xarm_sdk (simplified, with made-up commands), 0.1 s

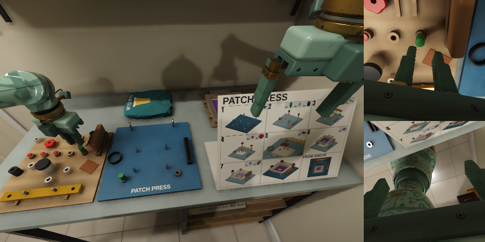R 374 -186 325, 0 -1 -100, 1 -100 1, 110. L 470 371 91, 0 -1 -100, -12 -99 1, 25. Base. Camera 175 2 490, 71 1 -71, 2 -100 0
right.set_servo_cartesian([374.3, -186.2, 325.0, 179.7, 0.0, 0.6])
right.set_gripper_position(850)
left.set_servo_cartesian([469.7, 370.6, 90.6, 179.4, 0.1, -6.9])
left.set_gripper_position(190)
base.move(0.0, 0.0, 0.0)

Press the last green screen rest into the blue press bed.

right.set_servo_cartesian([374.3, -186.4, 324.8, 179.7, 0.1, 0.6])
left.set_servo_cartesian([474.0, 377.7, 73.1, 179.9, -0.1, -7.0])
base.move(0.0, -0.1, 0.0)
